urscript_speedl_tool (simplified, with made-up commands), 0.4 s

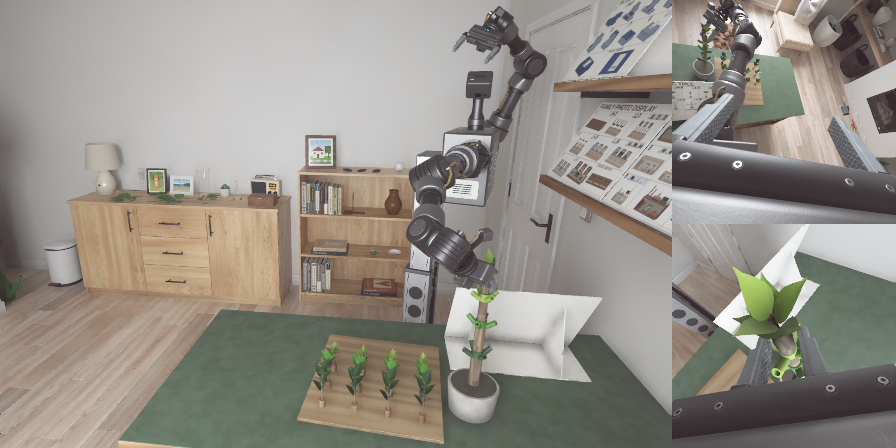R 380 447 961, 62 62 48, 61 -1 -79, 31. L 466 -145 1554, -60 59 -54, -79 -35 50, 110. Base. Camera 1627, 0 29 96, 100 -1 0

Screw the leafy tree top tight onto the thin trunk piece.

right: speedl(in_tool([0.001, 0.000, 0.000, 0.05, 0.00, -0.05]), a=5)
right: rq_move(184)
left: speedl(in_tool([0.000, 0.000, 0.000, 0.00, 0.00, 0.00]), a=5)
left: rq_move(0)
set_base([0.000, 0.000, 0.000])
